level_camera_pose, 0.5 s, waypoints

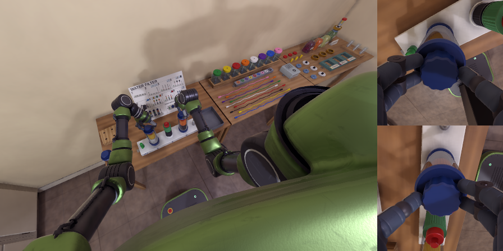R -41 768 536, 0 100 0, 62 0 -78, 39, tips 0 -28 145, 12 28 147, -12 28 147. L -250 767 427, 0 100 0, 99 0 -10, 39, tips 0 29 145, 12 -27 147, -12 -28 147. Base. Camera 1009, 0 87 50, 100 0 0
R490692384500600500562500422039t500500500i500500500m500500500 L438692357500600500599500490039t500500500i500500500m500500500 B500500500

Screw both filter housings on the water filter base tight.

R490692383500600500597500526042t500499500i500501500m500501500 L438692357500600499548501588041t500501500i500499500m500499500
